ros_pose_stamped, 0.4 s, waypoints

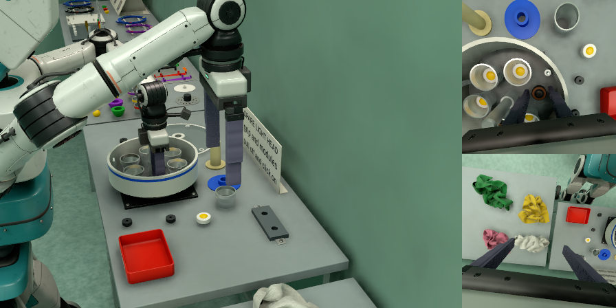R 462 -423 404, 0 0 -100, 0 100 0, 128. L 417 115 61, 0 0 -100, 4 -100 0, 50. Camera 246 -1251 866, 24 85 -47, 96 -27 0
right_pose: {position: {x: 0.4620, y: -0.4230, z: 0.4035}, orientation: {x: 0.000, y: 1.000, z: 0.000, w: 0.001}}
right_gripper: {position: 0.1280}
left_pose: {position: {x: 0.4168, y: 0.1149, z: 0.0607}, orientation: {x: 1.000, y: 0.020, z: 0.000, w: 0.001}}
left_gripper: {position: 0.0503}

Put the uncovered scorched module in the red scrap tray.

left_pose: {position: {x: 0.4168, y: 0.1149, z: 0.0542}, orientation: {x: 1.000, y: 0.020, z: 0.000, w: 0.002}}
